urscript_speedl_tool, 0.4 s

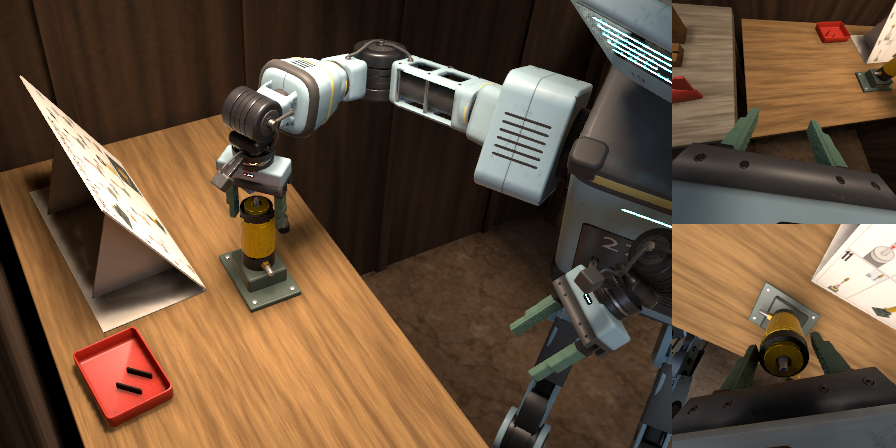R -99 923 1009, 1 100 0, -95 0 31, 72. L 297 852 678, -70 70 -12, -16 1 99, 68. Base. Camera 1078, 3 68 73, 100 -4 0

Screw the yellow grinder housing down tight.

speedl(in_tool([0.000, 0.000, 0.000, -0.01, -0.01, -2.08]), a=5) # right
rq_move(89) # right
speedl(in_tool([0.000, 0.000, 0.000, 0.00, 0.00, 0.00]), a=5) # left
rq_move(97) # left
set_base([0.000, 0.000, 0.000])
